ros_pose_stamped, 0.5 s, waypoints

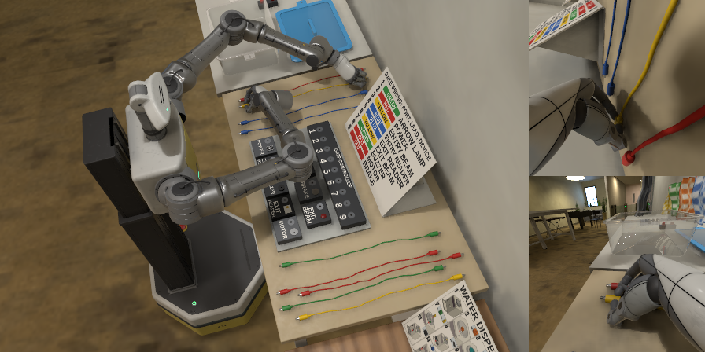R 356 338 828, -63 16 -76, 13 99 10, 0, tips 18 39 122, 19 63 123, 7 47 72, -11 44 64. L 845 319 828, 76 10 -64, -13 99 0, 0, tips 18 -39 121, 19 -64 123, 7 -47 72, -11 -45 64. Base. Camera 315 -1079 2399, 2 56 -83, 97 -22 -13
right_pose: {position: {x: 0.3558, y: 0.3381, z: 0.8275}, orientation: {x: -0.043, y: -0.938, z: -0.070, w: 0.337}}
right_gripper: {position: 0.0000}
right_thumb: {thumb_x: 0.0178, thumb_y: 0.0393, thumb_z: 0.1225}
right_index: {index_x: 0.0187, index_y: 0.0629, index_z: 0.1235}
right_middle: {middle_x: 0.0068, middle_y: 0.0469, middle_z: 0.0725}
right_ring: {ring_x: -0.0107, ring_y: 0.0442, ring_z: 0.0641}
left_pose: {position: {x: 0.8455, y: 0.3192, z: 0.8281}, orientation: {x: -0.059, y: 0.904, z: 0.027, w: 0.424}}
left_gripper: {position: 0.0001}
left_thumb: {thumb_x: 0.0178, thumb_y: -0.0390, thumb_z: 0.1215}
left_index: {index_x: 0.0187, index_y: -0.0636, index_z: 0.1232}
left_middle: {middle_x: 0.0070, middle_y: -0.0471, middle_z: 0.0722}
left_ring: {ring_x: -0.0108, ring_y: -0.0446, ring_z: 0.0640}
base: {forward: 0.0000, left: 0.0000, turn_left: 0.000}

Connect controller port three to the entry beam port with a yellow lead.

right_pose: {position: {x: 0.3850, y: 0.3315, z: 0.8875}, orientation: {x: 0.002, y: -0.956, z: -0.085, w: 0.280}}
right_thumb: {thumb_x: 0.0188, thumb_y: 0.0513, thumb_z: 0.1175}
right_index: {index_x: 0.0207, index_y: 0.0529, index_z: 0.1185}
right_middle: {middle_x: 0.0069, middle_y: 0.0479, middle_z: 0.0681}
right_ring: {ring_x: -0.0107, ring_y: 0.0457, ring_z: 0.0602}
left_pose: {position: {x: 0.8118, y: 0.3064, z: 0.8981}, orientation: {x: -0.068, y: 0.932, z: 0.024, w: 0.355}}
left_gripper: {position: 0.0005}
left_thumb: {thumb_x: 0.0201, thumb_y: -0.0605, thumb_z: 0.1123}
left_index: {index_x: 0.0237, index_y: -0.0415, index_z: 0.1101}
left_middle: {middle_x: 0.0070, middle_y: -0.0481, middle_z: 0.0682}
left_ring: {ring_x: -0.0108, ring_y: -0.0465, ring_z: 0.0602}
base: {forward: 0.0001, left: 0.0004, turn_left: 0.001}
